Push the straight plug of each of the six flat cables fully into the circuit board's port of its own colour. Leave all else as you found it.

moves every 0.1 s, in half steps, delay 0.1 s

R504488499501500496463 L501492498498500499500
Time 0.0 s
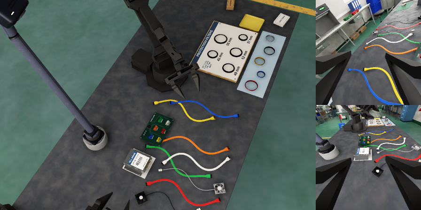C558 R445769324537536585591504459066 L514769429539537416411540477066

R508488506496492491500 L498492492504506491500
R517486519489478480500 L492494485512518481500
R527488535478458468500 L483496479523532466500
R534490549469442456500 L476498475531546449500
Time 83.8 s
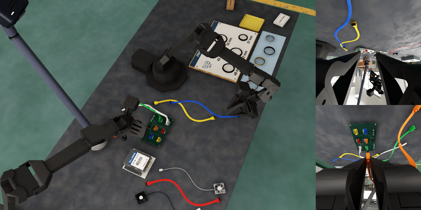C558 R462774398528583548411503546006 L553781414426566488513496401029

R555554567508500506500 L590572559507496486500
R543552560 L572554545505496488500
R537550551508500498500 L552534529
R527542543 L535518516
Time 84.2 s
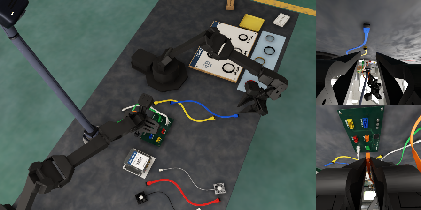C558 R470786406525583549411499546006 L565792423429569489515500401029

R519530537 L522504507501500494500
R515516527
R511504520
R508494515
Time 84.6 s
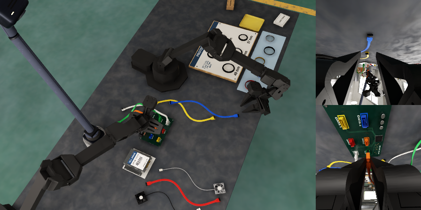C558 R472794410525583550411498546006 L567794424430570490515501401029

R507484513
hold
hold
hold
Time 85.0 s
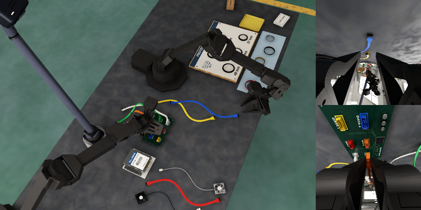C558 R472796410525583550411498546006 L567794424430570490515501401029

hold
hold
hold
hold
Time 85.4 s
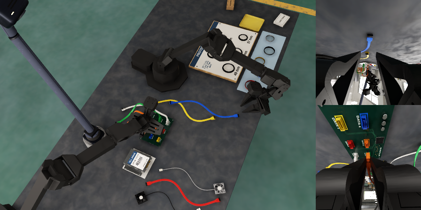C558 R472796410525583550411498546006 L567794424430570490515501401029

hold
hold
hold
R503494505503500497500
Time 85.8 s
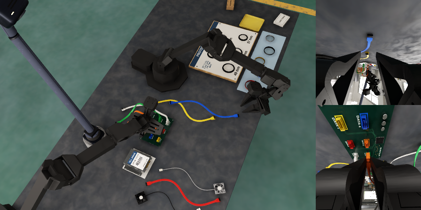C558 R472796410525583550411498546006 L567794424430570490515501401029

R504514501501500498500
R504520499
R503518497
R504504499502500500500
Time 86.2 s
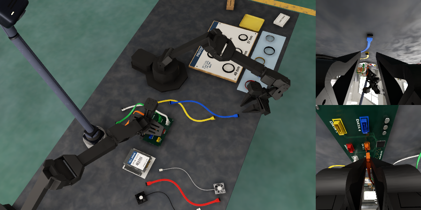C558 R472799410525583550411499546006 L567794424430570490515501401029

hold
hold
hold
hold
R508484500
